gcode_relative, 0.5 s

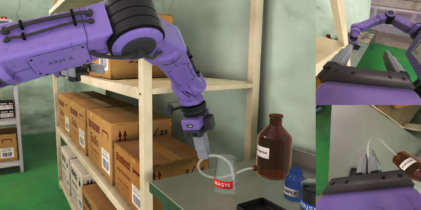R 635 -133 107, 27 1 -96, 80 55 23, 6. L 390 172 335, 25 -97 -7, -97 -25 -6, 94. Camera 146 -796 373, 45 88 -15, 89 -46 0

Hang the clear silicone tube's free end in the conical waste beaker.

T1 G91 G1 X0.0 Y0.0 Z0.0 A0.0 B0.0 C0.0 S40.5
